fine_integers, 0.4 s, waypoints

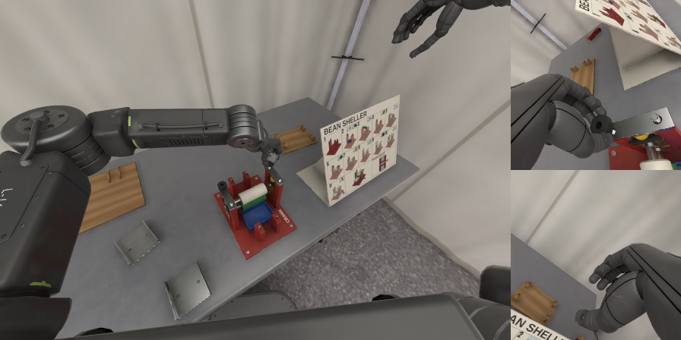R 531 -361 1226, 28 10 -96, 90 33 29, 35, tips 12 15 104, 18 63 105, 3 63 105, -11 64 102, -23 65 92. L 487 -87 943, -1 -1 -100, -71 70 0, 18, tips 13 -23 104, 20 -54 105, 5 -54 105, -8 -36 47, -18 -35 43. Base. Camera 130 -9 1337, 64 -6 -77, -9 -100 0
53129,-36144,122642,16864,24169,3606,3499,1239,1531,10435,1757,6298,10532,335,6282,10511,-1056,6361,10249,-2318,6521,9194,48707,-8678,94277,12091,-28860,104,1826,1289,-2326,10422,1993,-5428,10517,456,-5395,10503,-827,-3634,4672,-1836,-3506,4263,0,0,0

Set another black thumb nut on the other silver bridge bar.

53127,-36157,122639,16868,24176,3584,3518,1198,1544,10445,1773,6252,10528,332,6289,10510,-1052,6429,10246,-2312,6537,9193,48797,-8665,93571,12093,-28856,103,330,1416,-4482,9728,1811,-4339,10148,458,-4309,10020,-838,-3580,4707,-1808,-3508,4265,10,5,-1
